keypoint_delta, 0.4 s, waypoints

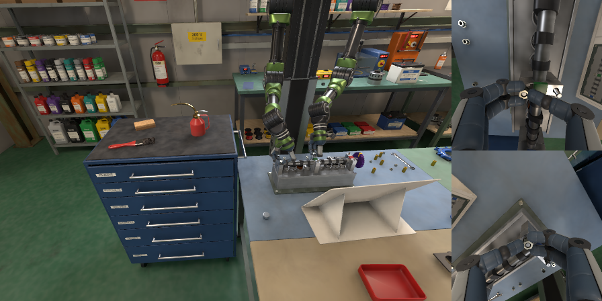R 262 645 847, -1 100 0, -84 -1 54, 5, tips 0 -12 129, 12 9 131, -12 11 131. L 443 646 906, 0 100 1, 2 1 -100, 2, tips 0 9 128, 12 -11 131, -12 -9 130. Base. Camera 802, -1 56 83, 100 2 0

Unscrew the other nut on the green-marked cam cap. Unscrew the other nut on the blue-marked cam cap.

R501500503499499521504499479t500508495i500492495m500491495 L505499502514500512484500486t500493495i500508496m500505497 B500500500
